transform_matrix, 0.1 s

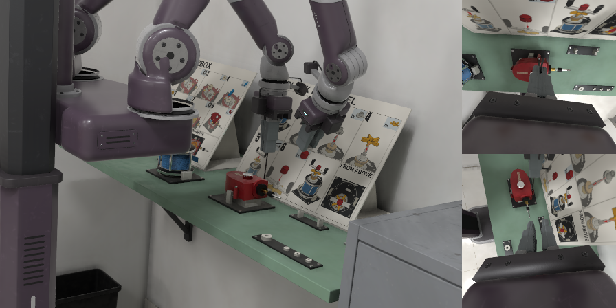R 406 -210 190, 21 57 -79, 97 -6 22, 16. L 434 -54 140, 0 0 -100, -14 -99 0, 2. Base. Camera -615 -1272 511, 59 77 -24, 80 -59 8
right matrix: -0.074 0.974 0.213 0.406 0.821 -0.062 0.568 -0.210 0.567 0.217 -0.795 0.190; gripper: 0.016
left matrix: 0.991 -0.135 -0.003 0.434 -0.135 -0.991 -0.004 -0.054 -0.002 0.004 -1.000 0.140; gripper: 0.002
base: 0.000 0.000 0.000

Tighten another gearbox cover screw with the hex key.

left matrix: 0.996 -0.094 -0.010 0.434 -0.094 -0.996 0.003 -0.054 -0.010 -0.002 -1.000 0.141; gripper: 0.000
